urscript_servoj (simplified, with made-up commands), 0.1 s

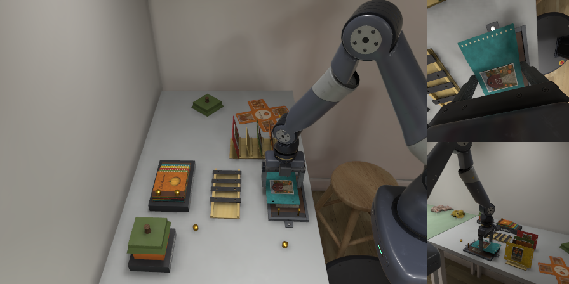R joints 22 46 104 0 30 62, 418 -148 41, 0 0 -100, -100 -9 0, 98. Torso joints 521. Base. Camera 475 604 869, 15 -74 -66, -99 -16 -5
servoj([0.3918, 0.8058, 1.8067, -0.0009, 0.5243, 1.0850])
rq_move(28)
set_torso([0.521])
set_base([0.000, 0.000, 0.0000])

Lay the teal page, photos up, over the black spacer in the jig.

servoj([0.3772, 0.7646, 1.8355, -0.0010, 0.5370, 1.0997])
rq_move(29)
set_base([0.000, 0.000, 0.0001])
